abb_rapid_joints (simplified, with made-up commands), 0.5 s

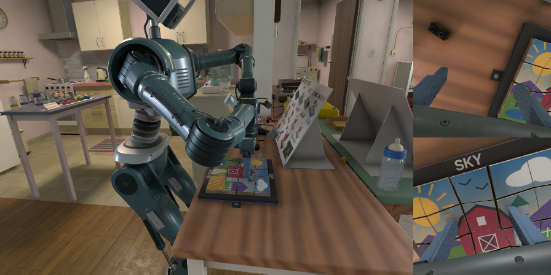R joints 56 41 -78 120 -117 94 -99, 347 -130 42, 0 0 -100, -9 -100 0, 77. L joints 99 25 -115 117 -92 67 90, 350 64 88, 0 0 -100, -2 -100 0, 100. Torso joints 401. Base. Camera 319 -878 405, -13 94 -32, 99 13 -5
T_ROB_R: MoveAbsJ [56.0,40.7,-77.6,120.3,-117.0,93.5,-98.7], v10, fine, tool0;
T_ROB_R: g_MoveTo 76.6;
T_ROB_L: MoveAbsJ [98.8,24.5,-115.1,117.2,-92.4,67.1,90.4], v10, fine, tool0;
T_ROB_L: g_MoveTo 100.2;
Set_torso [401.2];
Set_base [0.0,0.0,0.0];

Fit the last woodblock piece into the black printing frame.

T_ROB_R: MoveAbsJ [59.2,55.7,-71.1,128.2,-107.6,94.7,-104.3], v200, fine, tool0;
T_ROB_R: g_MoveTo 110.0;
T_ROB_L: MoveAbsJ [100.4,25.2,-113.6,117.9,-90.2,68.6,89.8], v40, fine, tool0;
T_ROB_L: g_MoveTo 109.7;
Set_base [-0.1,0.1,0.0];
